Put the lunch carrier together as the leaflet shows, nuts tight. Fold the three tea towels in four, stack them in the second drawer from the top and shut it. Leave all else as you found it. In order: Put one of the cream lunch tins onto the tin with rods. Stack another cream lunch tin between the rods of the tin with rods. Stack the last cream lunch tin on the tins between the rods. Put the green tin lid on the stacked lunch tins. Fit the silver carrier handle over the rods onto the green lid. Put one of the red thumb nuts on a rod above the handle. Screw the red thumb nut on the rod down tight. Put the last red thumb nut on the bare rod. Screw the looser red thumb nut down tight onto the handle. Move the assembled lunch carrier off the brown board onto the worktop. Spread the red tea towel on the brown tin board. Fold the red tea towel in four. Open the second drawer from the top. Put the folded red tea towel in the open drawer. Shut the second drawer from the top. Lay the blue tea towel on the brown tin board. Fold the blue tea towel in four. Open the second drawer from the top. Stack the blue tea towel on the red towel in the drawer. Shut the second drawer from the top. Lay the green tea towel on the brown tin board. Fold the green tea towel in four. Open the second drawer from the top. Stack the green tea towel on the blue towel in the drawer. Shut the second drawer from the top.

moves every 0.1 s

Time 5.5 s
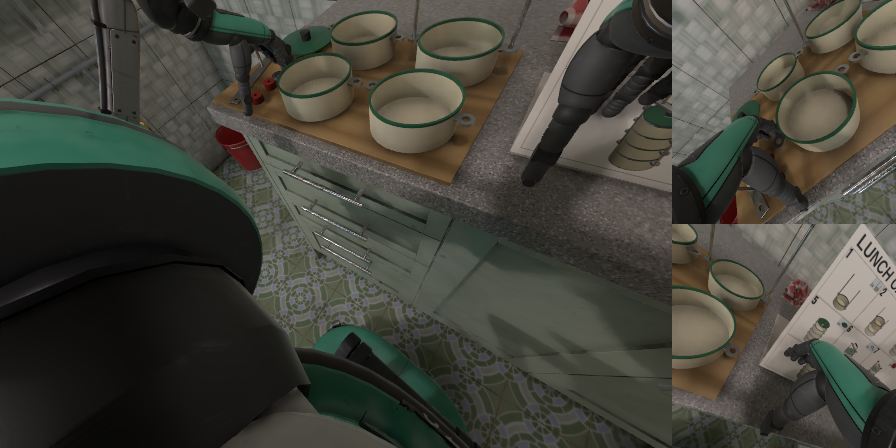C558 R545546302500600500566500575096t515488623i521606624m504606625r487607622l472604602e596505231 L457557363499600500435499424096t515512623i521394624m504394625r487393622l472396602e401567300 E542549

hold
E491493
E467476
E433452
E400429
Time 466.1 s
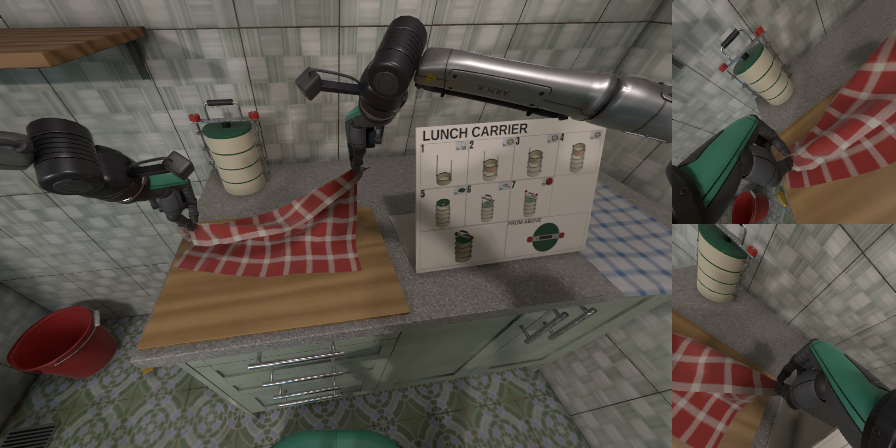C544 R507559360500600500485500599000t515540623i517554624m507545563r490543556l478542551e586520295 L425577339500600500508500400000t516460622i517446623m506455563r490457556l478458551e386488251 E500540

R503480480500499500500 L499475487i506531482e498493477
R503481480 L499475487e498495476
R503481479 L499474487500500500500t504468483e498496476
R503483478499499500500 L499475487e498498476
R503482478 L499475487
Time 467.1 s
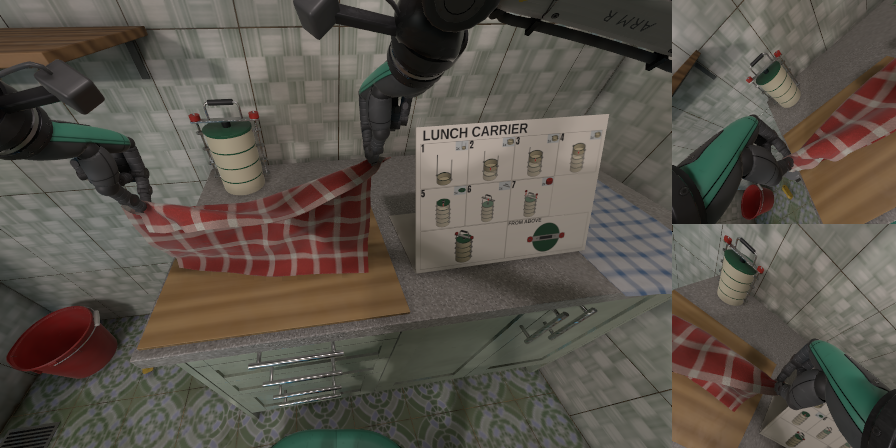C544 R511541336500600501482499598000t515540623i517554624m507545563r490543556l478542551e596513288 L424551322500600500508500400000t516460623i517446624m506455563r490457556l478458551e384487225 E500540

R505489474499499499500 L500482478
R505489474 L500483477i506532481e503504473
R504490475500499500500 L501485476500500501500
R504490475 L501485477
R504491477499499500500 L500486479
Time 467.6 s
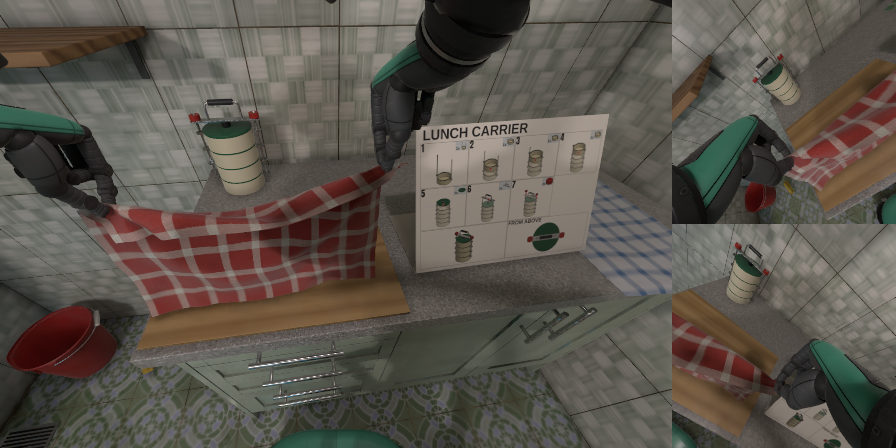C544 R513536322500600501481499598000t515540623i517554624m507545563r490543556l478542551e600510283 L424542310500600501509501400000t516460623i517446624m506455563r490457556l478458551e385490210 E500540

R503492482 L500489482t504466482
R502495488 L500492488
R501496493 L500495493
R501498497
Li507533480
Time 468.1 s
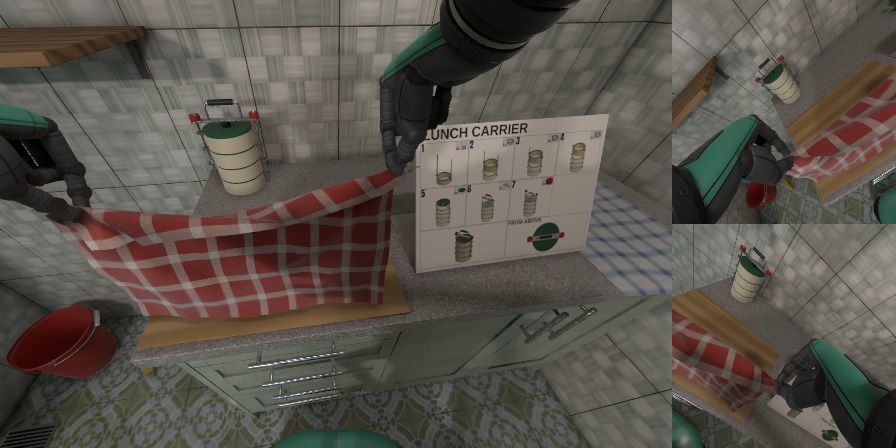C544 R514533316500600500480500598000t515540623i517554624m507545563r490543556l478542551e601509281 L424538304500600500509500400000t516460623i517446624m506455563r490457556l478458551e386493204 E500540

Lt504466481
hold
hold
hold
hold
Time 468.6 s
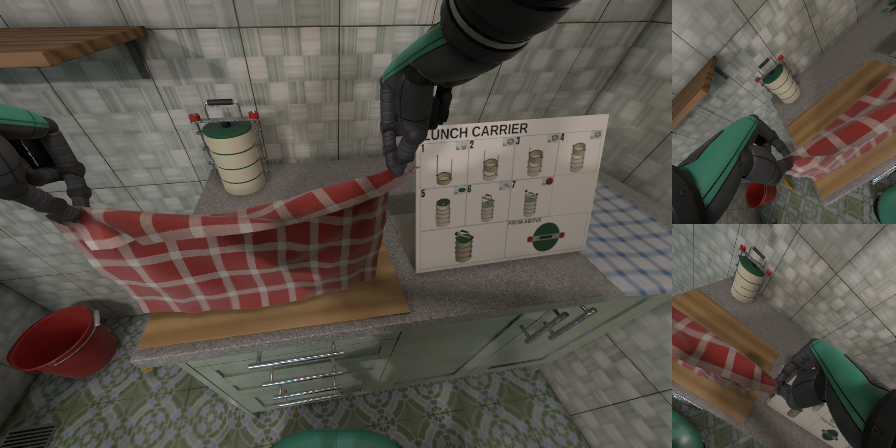C544 R515533316500600500480500598000t515540623i517554624m507545563r490543556l478542551e601509281 L424539304500600500509500400000t516460623i516446624m506455563r490457556l478458551e386493204 E500540

hold
hold
hold
hold
hold
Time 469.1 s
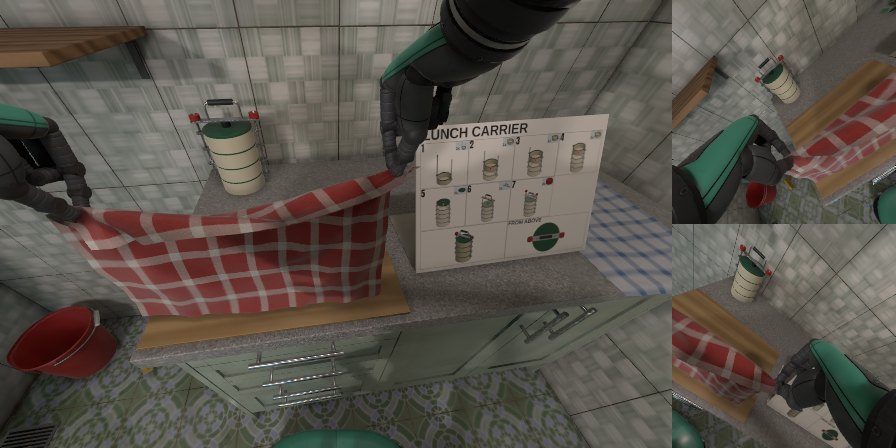C544 R515533316500600500480500598000t515540623i517554624m507545563r490543556l478542551e601509281 L424539304500600500509500400000t516460623i516446624m506455563r490457556l478458551e386493204 E500540

hold
hold
hold
hold
hold
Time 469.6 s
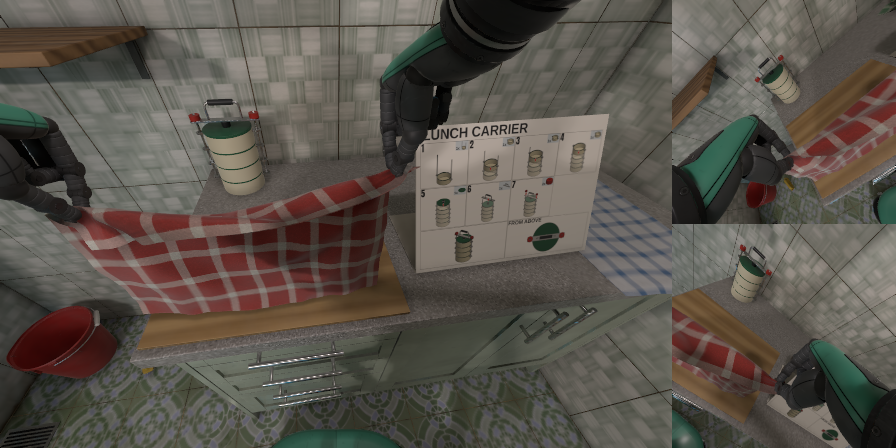C544 R514533316500600500480500598000t515540623i517554624m507545563r490543556l478542551e601509281 L424539304500600500509500400000t516460623i516446624m506455563r490457556l478458551e386493204 E500540

hold
hold
hold
hold
hold
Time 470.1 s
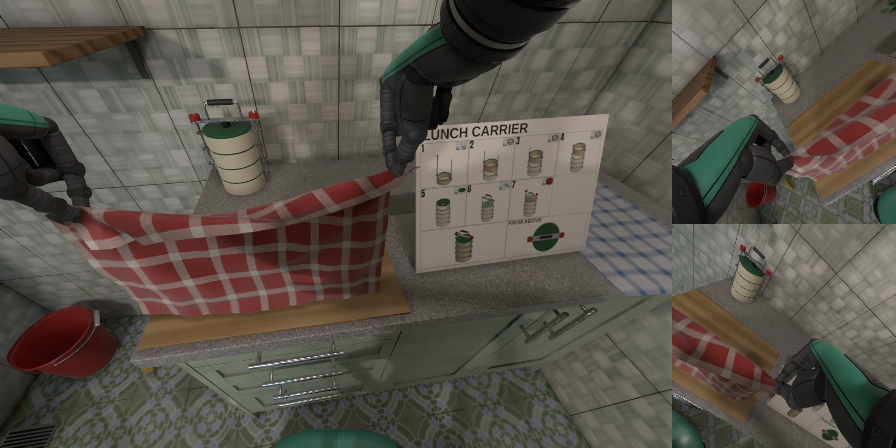C544 R515533316500600500480500598000t515540623i517554624m507545563r490543556l478542551e601509281 L424539304500600500509500400000t516460623i516446624m506455563r490457556l478458551e386493204 E500540

hold
hold
hold
hold
hold
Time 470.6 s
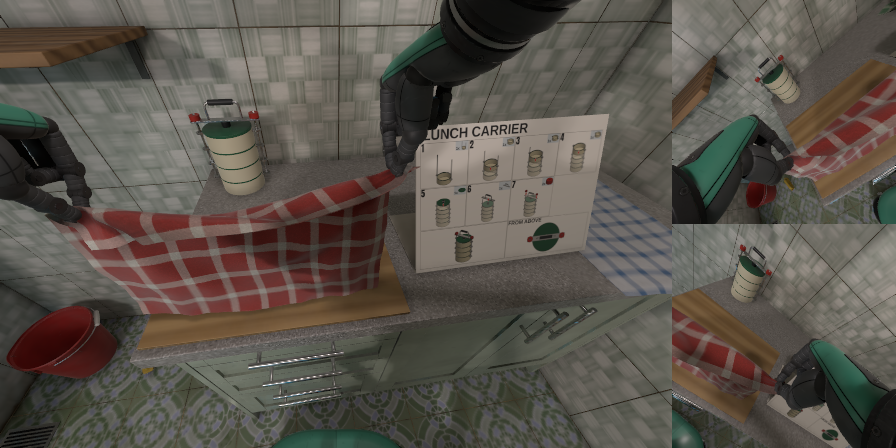C544 R515533316500600500480500598000t515540623i517554624m507545563r490543556l478542551e601509281 L424539304500600500509500400000t516460623i516446624m506455563r490457556l478458551e386493204 E500540

hold
hold
hold
hold
hold
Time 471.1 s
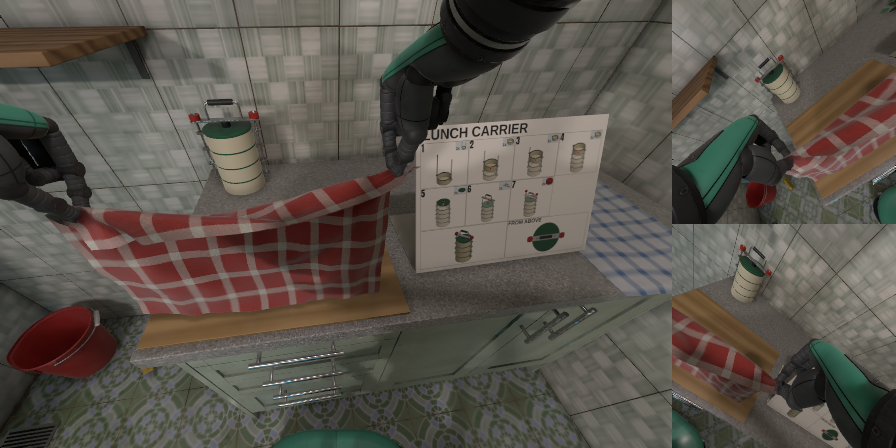C544 R515533316500600500480500598000t515540623i517554624m507545563r490543556l478542551e601509281 L424539304500600500509500400000t516460623i516446624m506455563r490457556l478458551e386493204 E500540

hold
hold
hold
hold
hold
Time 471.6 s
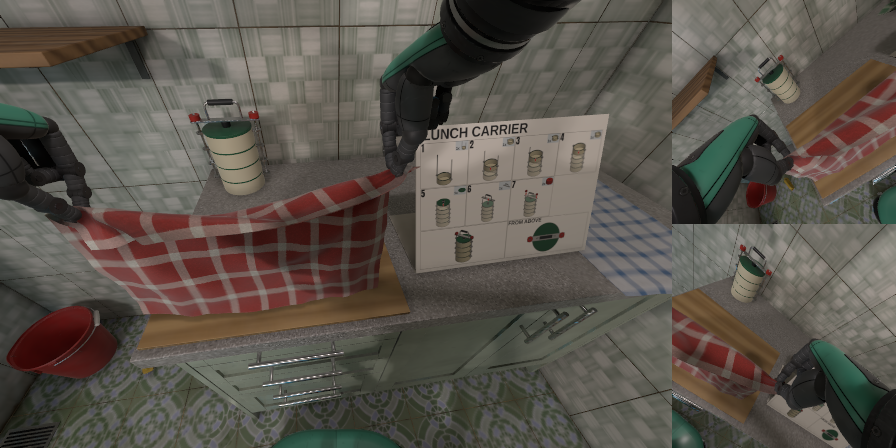C544 R515533316500600500480500598000t515540623i517554624m507545563r490543556l478542551e601509281 L424539304500600500509500400000t516460623i516446624m506455563r490457556l478458551e386493204 E500540

hold
R500501501 L500501501
R500504504 L499503503
R499508508 L498507507
R498512512501501500500 L498510510
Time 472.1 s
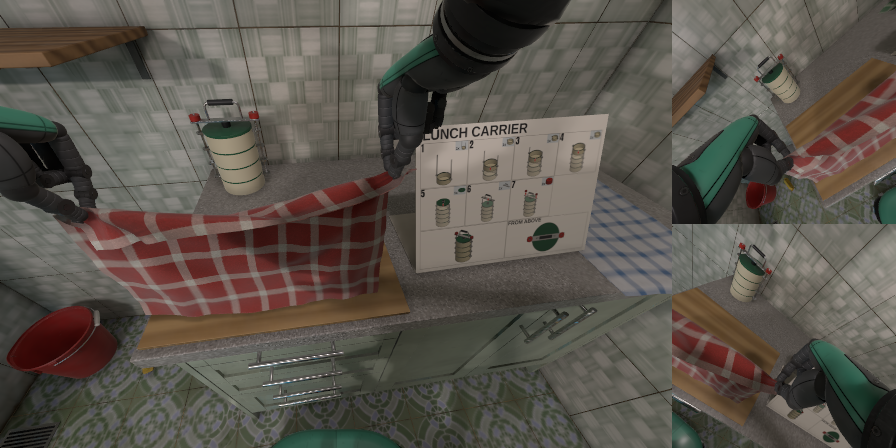C544 R514536318500600500480500598000t515540623i517554624m507545563r490543556l478542551e601510282 L424541306500600500509500400000t516460623i516446624m506455563r490457556l478458551e385493206 E500540

R498515515500502500500e498504504 L498513513
R498516517500502500500e498504504 L497515515
R498517518e498505504 L497516516
R498518518500501500500 L497516516
R498517518 L497515516
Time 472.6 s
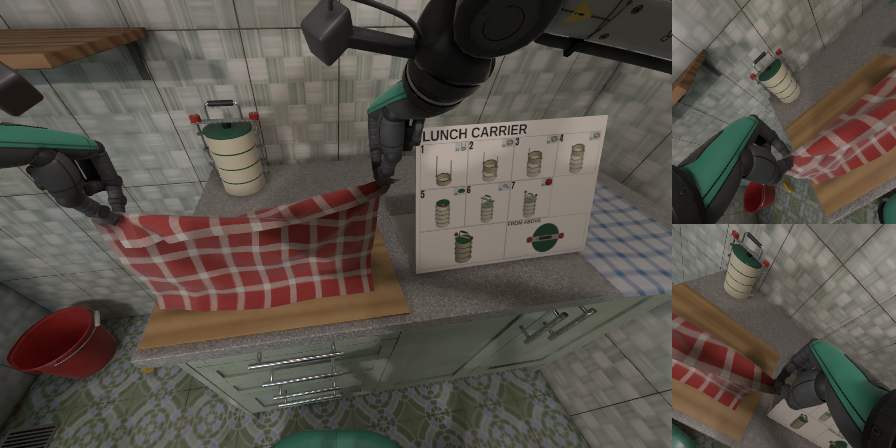C544 R513545328500600499483501598000t515540623i517554624m507545563r490543556l478542551e600513285 L422549314500600500508500400000t516460623i516446624m506455563r490457556l478458551e384490215 E500540

R498516518501501500500 L498515516
R497517518501501500500 L498515516
R497516518 L498515516
R498516518 L498515516e499499519
R498516518 L498515516500500499500e499499519
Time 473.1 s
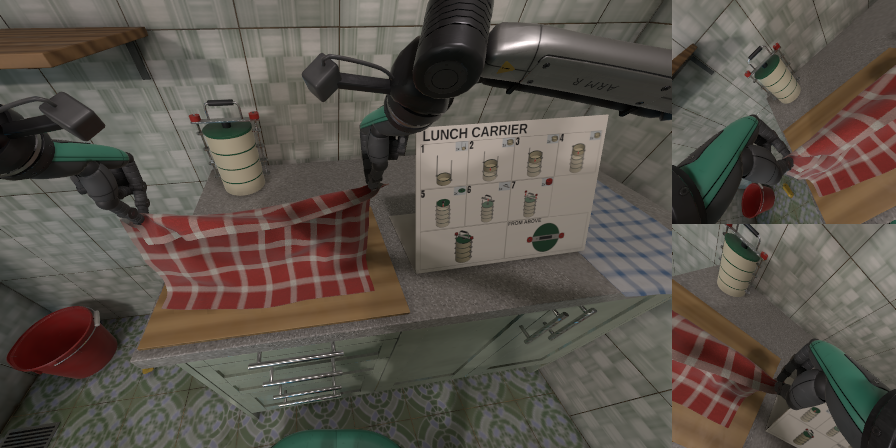C544 R512554338500600500484500599000t515540623i517554624m507545563r490543556l478542551e597517288 L421558323500600499508499400000t516460623i516446624m506455563r490457556l478458551e382489225 E500540

R498517518500501500500 L498515517
R497516518 L497515517
R497517518 L497516516
R498516518 L498515516
R498516518501501501500 L498515517
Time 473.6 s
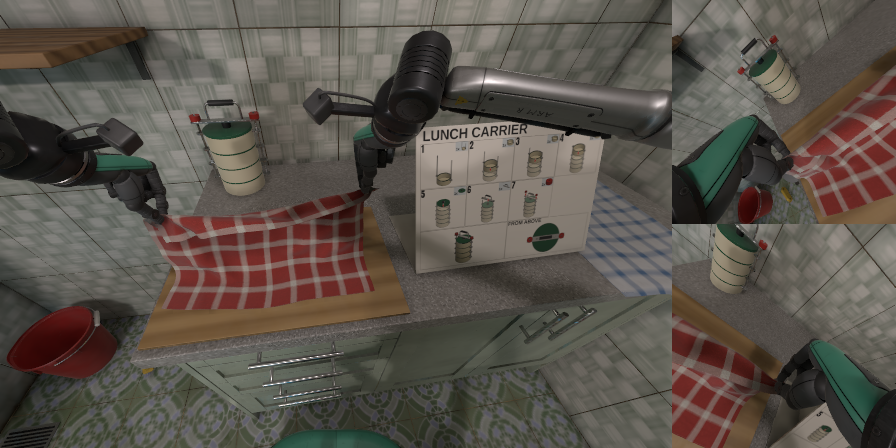C544 R510563348501600500484500599000t515540623i517554624m507545563r490543556l478542551e594521291 L420566332500600499508499400000t516460623i516446624m506455563r490457556l478458551e381491237 E500540

R498517518 L498515517
R497517518 L498515516
R497516518 L497515516
R498515518500501500500 L497515517
R498516518 L498514517e505501520
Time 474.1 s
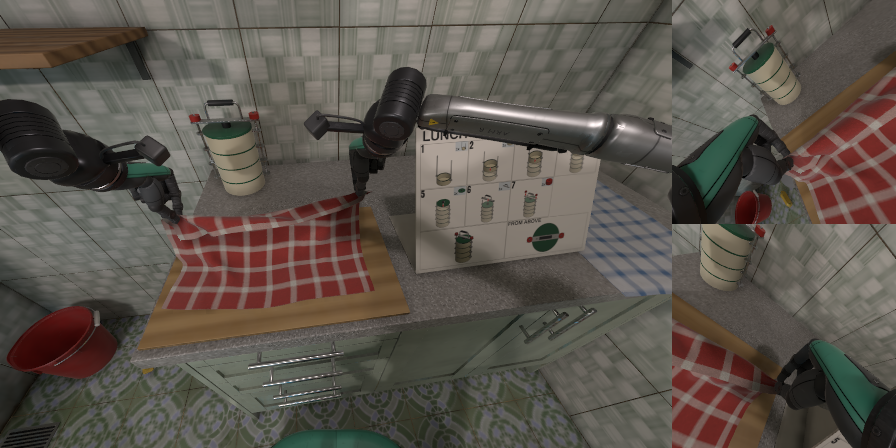C544 R509572358500600500486500599000t515540623i517554624m507545563r490543556l478542551e590525294 L418575342500600499508499400000t516460623i516446624m506455563r490457556l478458551e382493248 E500540

R498515519500501500500 L497514517e506501520
R497514520 L497513518
R497514520501501500500 L497513519
R497513520501501500500 L497512519
R497513521 L497512519
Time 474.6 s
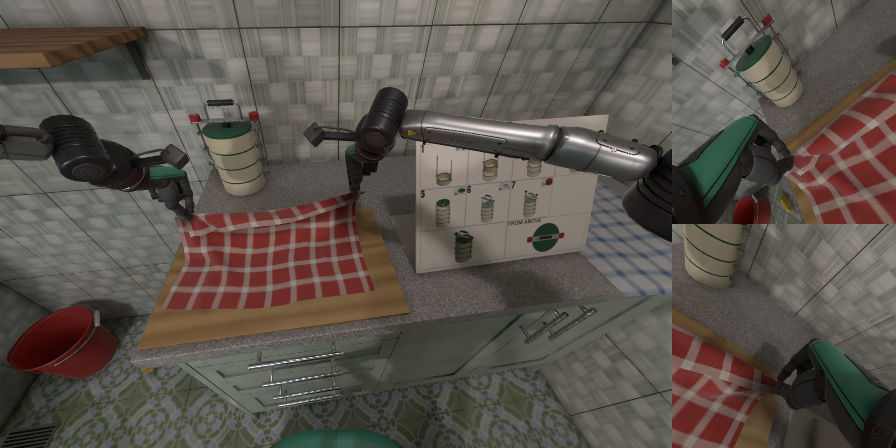C544 R508579367500600500487500599000t515540623i517554624m507545563r490543556l478542551e584529298 L417581351500600499508499400000t516460623i516446624m506455563r490457556l478458551e385494259 E500540

R497511522500501500500 L497511519
R497511521 L497510520501499500500
R497511521501501500500 L497510520
R498511519 L497509517
R498508516501501500500 L498507514
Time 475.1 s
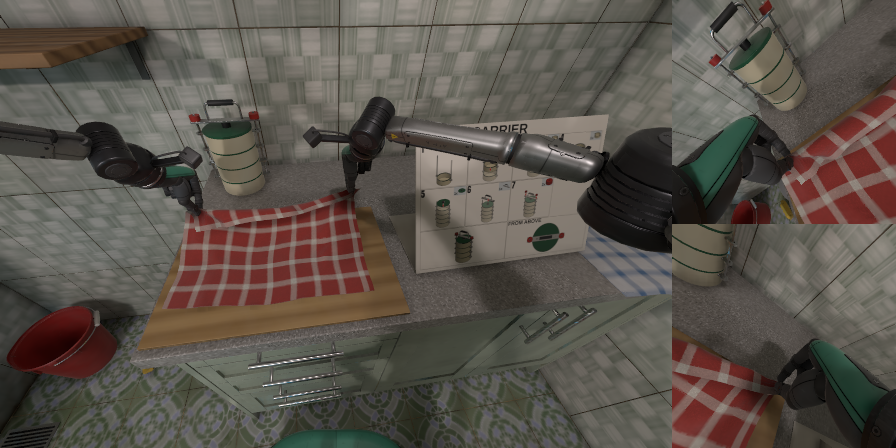C544 R506586380501600500489500599000t515540623i517554624m507545563r490543556l478542551e576532301 L415588362500600500509500400000t516460623i516446624m506455563r490457556l478458551e389497268 E500540

R498506511 L498505510
R499503506 L499502506
R500501503
L500500500
hold
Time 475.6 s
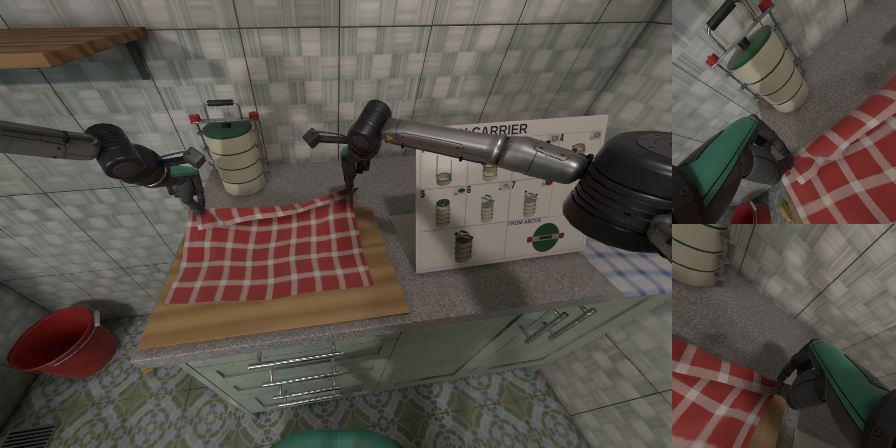C544 R506588382500600500489500599000t515540623i517554624m507545563r490543556l478542551e573533302 L415589364500600500508500400000t516460623i516446624m506455563r490457556l478458551e390498271 E500540

hold
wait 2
R500499497 L500499498
R501498494 L500498496
R502496489499500500500 L501497493499500500500
R502494484 L502497490498500500500
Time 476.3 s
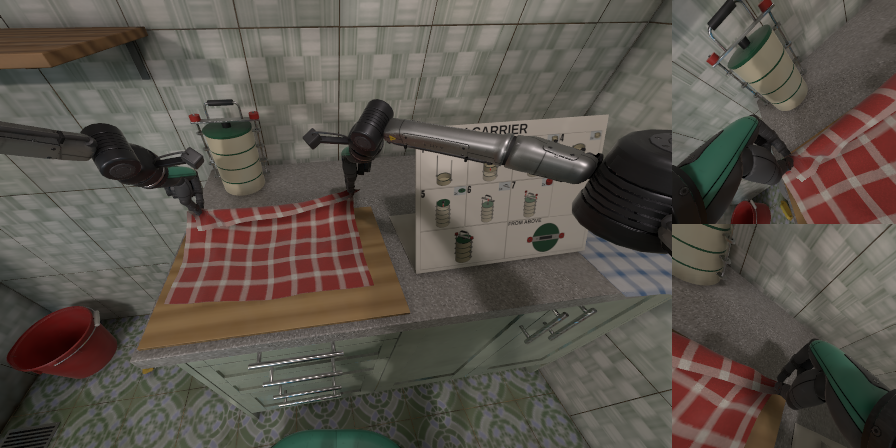C544 R506587379500600500489501599000t515540623i517554624m507545563r490543556l478542551e575533301 L415588362500600499509499400000t516460623i516446624m506455563r490457556l478458551e390498270 E500540

R501492480499499500500 L503496486498500500500
R502492477499499500500 L503495484498500500500
R502492476499499500500 L503495482498500500500
R502493476498499500500 L503496481497501499500
R502495476498499500500 L502496481e496495487
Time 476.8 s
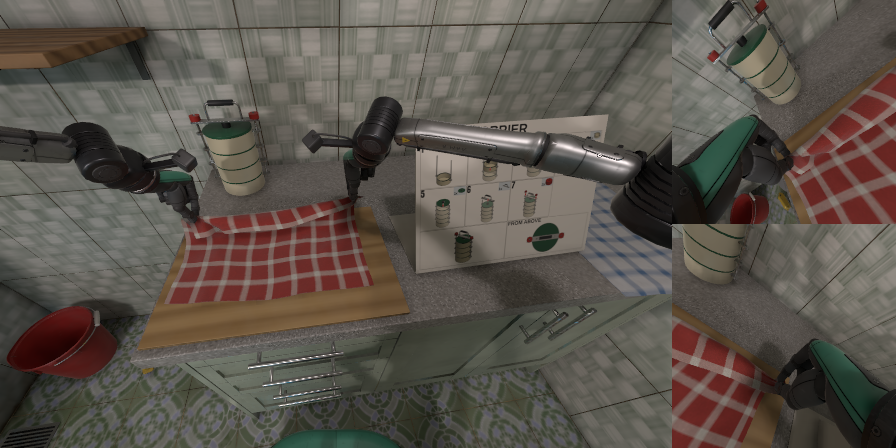C544 R507583367500600498488502599000t515540623i517554624m507545563r490543556l478542551e582530299 L417586353501600495508495400000t516460623i516446624m506455563r490457556l478458551e387496264 E500540

R503497476498499500500 L502498481498500500500e497495488
R503500475 L503499481497500500500
R503502475498499500500 L503500481496500500500
R502505476 L503502481496500500500
R502507477498500499500 L503503481496500500500
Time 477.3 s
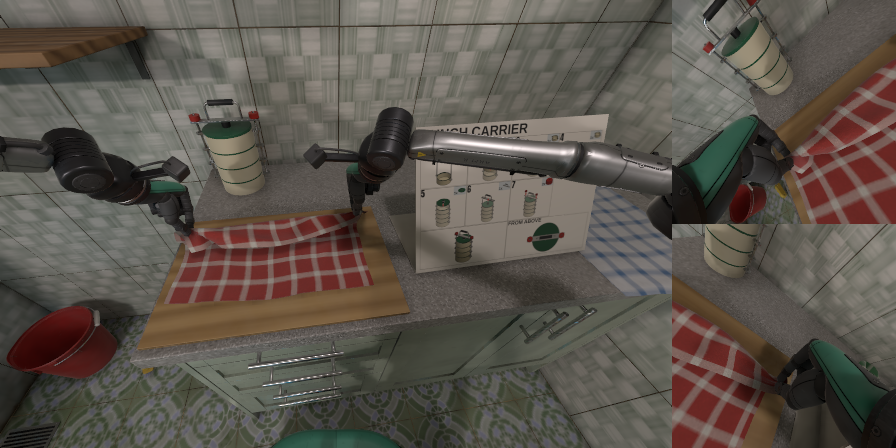C544 R508584353500600496486504599000t515540623i517554624m507545563r490543556l478542551e589530295 L418586343501599490508490401000t516460623i516446624m506455563r490457556l478458551e384494258 E500540

R502509477497500499500 L502504481496500500500
R502510477 L502504482496500499500
R503511478498500500500 L502505482496500499500
R502510478498500500500e506500496 L502506482496500500500
R502510478498500500500 L502505482497500500500
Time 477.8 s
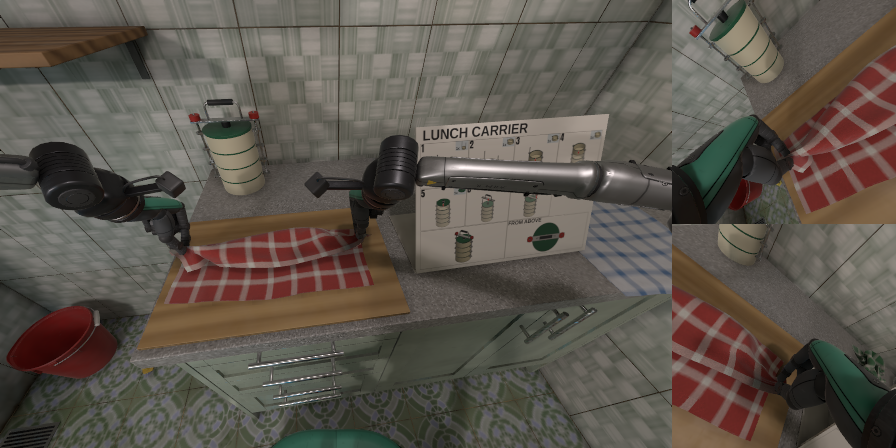C544 R509589341501600492486508599000t515540623i517554624m507545563r490543556l478542551e593531293 L419589333501599483508483402000t516460623i516446624m506455563r490457556l478458551e382495253 E500540

R502510478498500499500 L503505483497500500500
R502510480498500499500 L502504486497500500500
R502508484 L501503489497500500500
R502505488499500500500 L501502492
R501503492 L501501495
